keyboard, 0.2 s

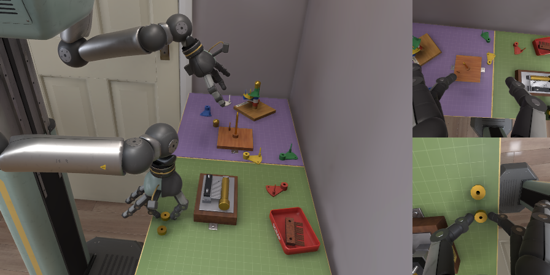R -89 648 598, 0 100 0, -100 0 9, 26, tips 0 -23 145, 23 98 133, 0 20 147, -23 103 129. L 62 456 923, 57 82 -6, -9 -1 -100, 93, tips 0 56 145, 23 -102 129, 0 -55 146, -23 -102 129. Base. Camera 666, 2 56 83, 100 -3 0

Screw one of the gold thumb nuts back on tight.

R> x6 thumb 0 2 0 middle 0 -2 0
